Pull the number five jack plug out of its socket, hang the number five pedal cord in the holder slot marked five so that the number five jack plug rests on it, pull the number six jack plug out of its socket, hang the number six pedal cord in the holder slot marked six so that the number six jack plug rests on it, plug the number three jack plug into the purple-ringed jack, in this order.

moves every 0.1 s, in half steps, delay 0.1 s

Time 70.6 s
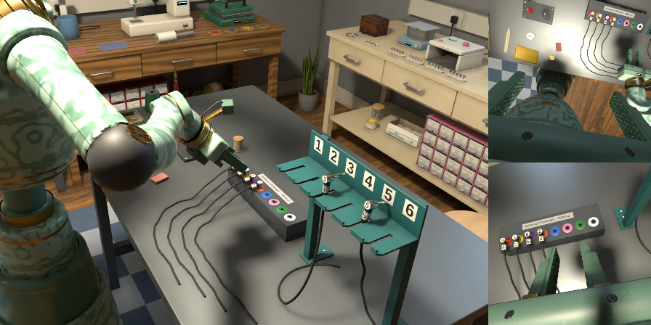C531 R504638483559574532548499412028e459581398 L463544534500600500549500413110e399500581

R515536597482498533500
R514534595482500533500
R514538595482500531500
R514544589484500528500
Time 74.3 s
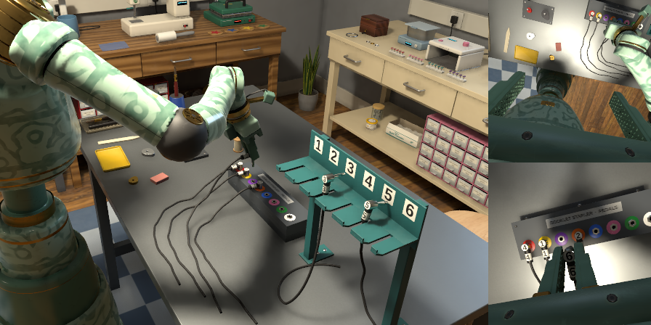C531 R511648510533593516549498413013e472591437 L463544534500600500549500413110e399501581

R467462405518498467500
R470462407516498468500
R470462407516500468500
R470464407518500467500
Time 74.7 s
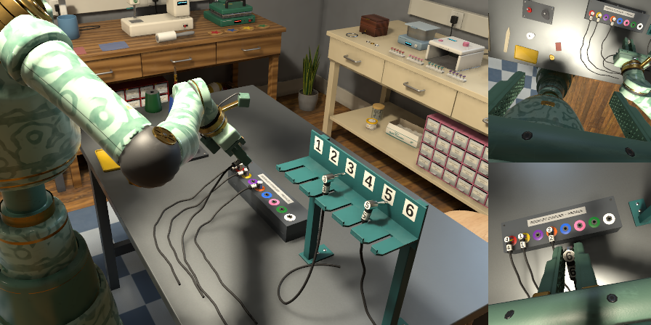C531 R506640489554580528549498413013e464586409 L463544534500600500549500413110e399501581

R473462405518498467500
R481462404518498467500
R491464402518498467500
R501466403516498468500
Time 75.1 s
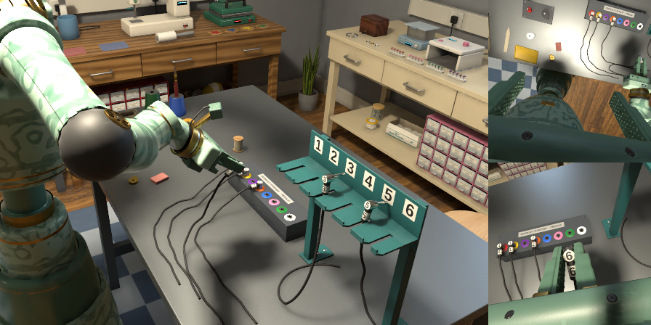C531 R503631468571560538548498412013e452569387 L463544534500600500549500413110e399501581

R509468402516498468500
R520468403518500469500
R526468404518500469500
R534468405516498470500
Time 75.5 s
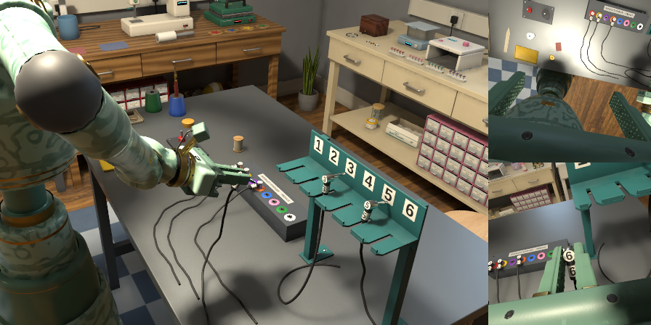C531 R507624446582537544548498412013e446548381 L463544534500600500549500413110e399501581

R540470406514498472500
R544472407514500472500
R549474409516500472500
R551474413517500474500
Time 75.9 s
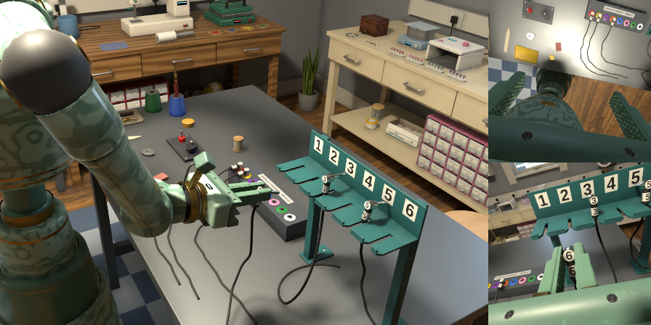C531 R517618425586514548549498413013e443542380 L463544534500600500549500413110e399501581

R553474412515500474500
R557474414513502474500
R560476416513502476500
R558478420513502478500
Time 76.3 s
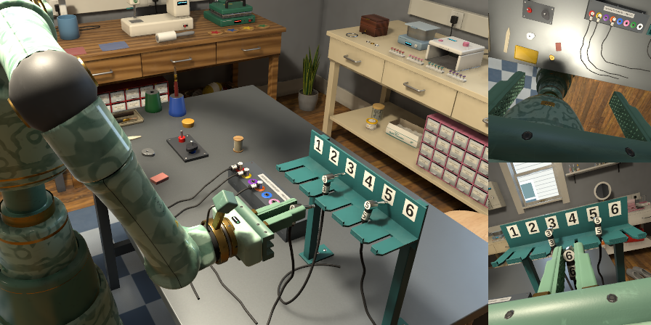C531 R530612406587493550550498413013e444548380 L463544534501600500549500413110e399501581

R557478424513502478500
R545482444514502482500
R528490468513500488500
R511494489
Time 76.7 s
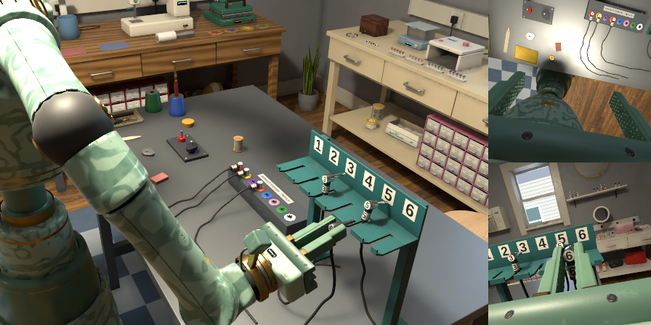C531 R542609392584477549550499414013e447561382 L463544534501600500549500413110e399501581

R496496503504500497500
hold
hold
hold
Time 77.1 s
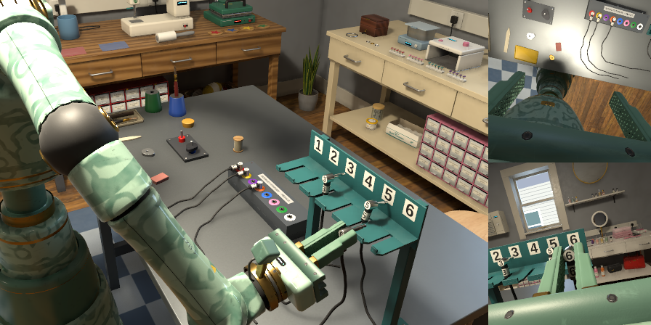C531 R544608389584475548549498413013e448565384 L463544534500600500549500413110e399501581

hold
hold
R485498524
hold
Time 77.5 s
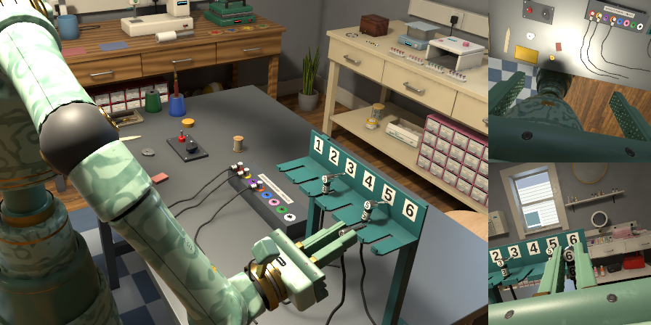C531 R544608389584475548549498413013e448565384 L463544534500600500549500413110e399501581

R487500522
hold
hold
hold
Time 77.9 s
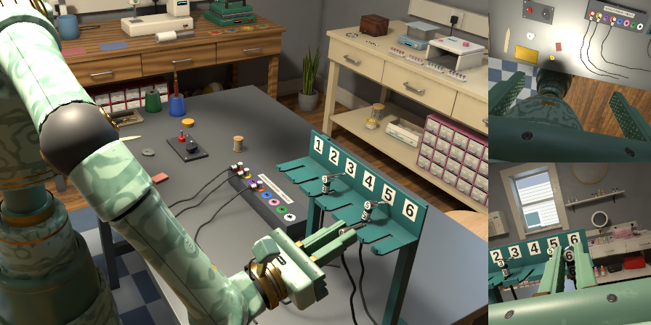C531 R544608389584475548549498413013e448565384 L463544534500600500549500413110e399501581

hold
hold
hold
hold
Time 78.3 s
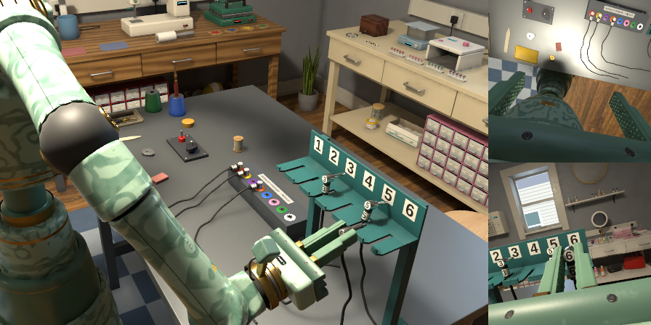C531 R544608389584475548549498413013e448565384 L463544534500600500549500413110e399501581

hold
hold
hold
hold
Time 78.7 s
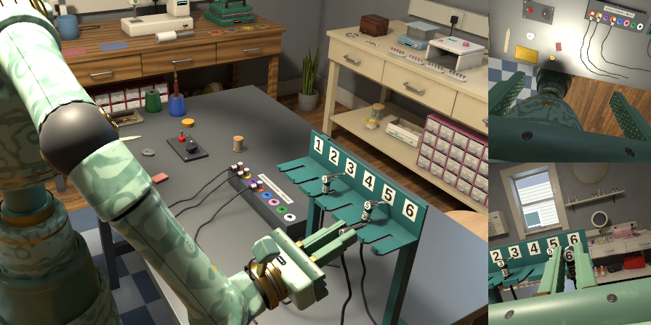C531 R544608389584475548549498413013e448565384 L463544534500600500549500413110e399501581

hold
hold
hold
hold
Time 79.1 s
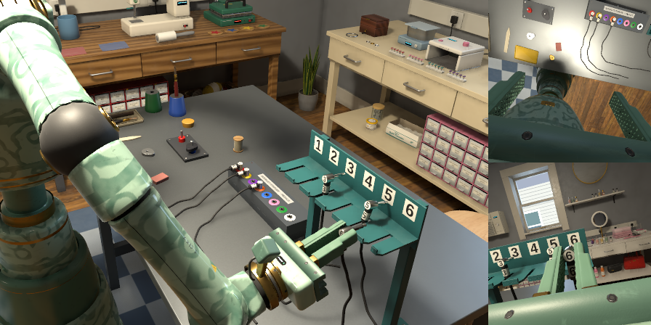C531 R544608389584475548549498413013e448565384 L463544534500600500549500413110e399501581

hold
hold
R502500530504500501500
R520502542502500502500
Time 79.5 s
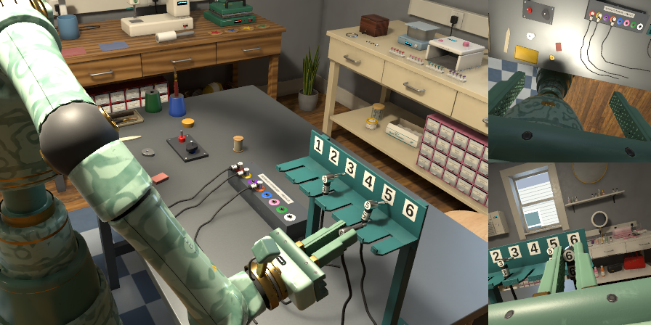C531 R544608389584475548549498413013e448565384 L463544534500600500549500413110e399501581

R531504548501500504500
R531502548501500504500
R526500547503500504500
R522500548
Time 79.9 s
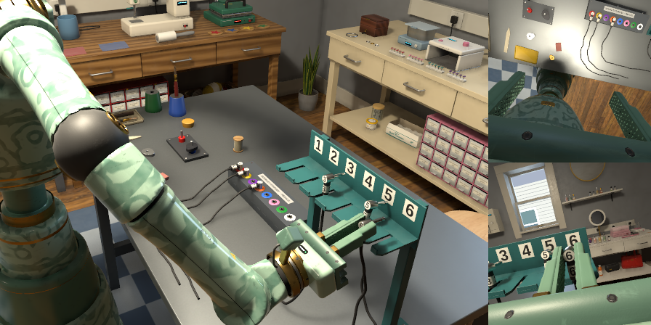C531 R554609395586477546547498412013e451568386 L463544534500600500549500413110e399501581

R521500550504496503500
R517502554504496503500
R507510552504496503500
R494514545506494503500
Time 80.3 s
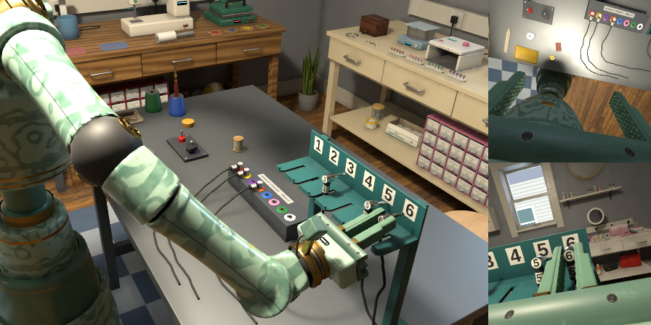C531 R562610399587478545546497411013e454573390 L463544534500600500549500413110e399501581

R483510541
hold
hold
hold
